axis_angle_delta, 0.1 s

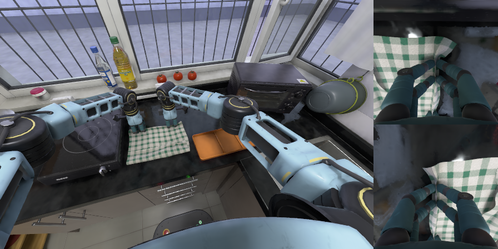R 582 -44 16, 1 0 -100, -100 0 -1, 0, tips 19 -6 132, 19 9 132, -19 9 131, -19 -7 131. L 587 124 15, 1 0 -100, 100 1 1, 0, tips 19 7 131, 19 -9 131, -19 -8 131, -19 7 132. Base. Head -14 50. Camera 126 -19 551, 62 -16 -77, -24 -97 0

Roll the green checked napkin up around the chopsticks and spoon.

right position: 0.0 0.0 -0.3; rotation: 0.67 0.68 -0.30 0.3; thumb: 0.0 1.8 -1.0; index: 0.0 -2.6 -1.5; middle: 0.0 -2.3 -1.3; ring: 0.0 2.4 -1.4
left position: -0.1 0.1 -0.5; rotation: 0.50 0.86 -0.12 0.4; thumb: 0.0 -1.6 -0.8; index: 0.0 2.3 -1.3; middle: 0.0 2.2 -1.2; ring: 0.0 -2.4 -1.4
base: 0.0 0.0 0.0
head: -0.1 0.0
